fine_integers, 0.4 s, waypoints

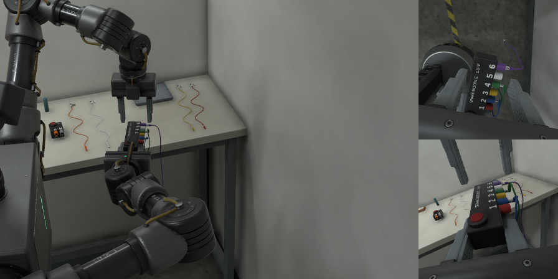R 345 360 180, 17 97 -17, 99 -17 -1, 36. L 365 425 230, -1 -1 -100, 98 -17 -1, 58. Camera 299 -1111 1175, 14 82 -55, 99 -17 -1
34490,36038,17958,-14728,-12290,-12292,3556,36461,42503,23003,24061,20172,-177,5848

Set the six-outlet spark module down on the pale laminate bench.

34476,36015,17998,-14708,-12276,-12308,0,36176,42410,19548,24042,20328,-189,5848
